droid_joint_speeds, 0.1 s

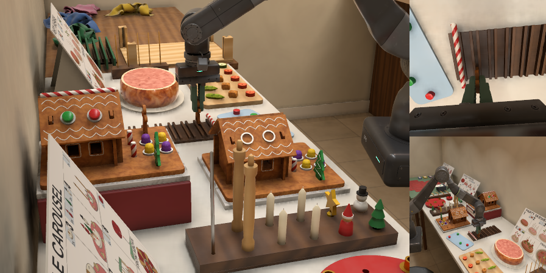R joints 4 50 74 0 56 -110, 624 -107 62, 0 0 -100, 96 28 0, 6. Torso joints 435. Base. Camera 562 1266 580, 3 -91 -40, -100 -3 0

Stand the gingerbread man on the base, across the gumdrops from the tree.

[0.00, -0.04, -0.01, 0.00, 0.05, 0.00, 0.94, 0.001, 0.000, 0.000, 0.00]
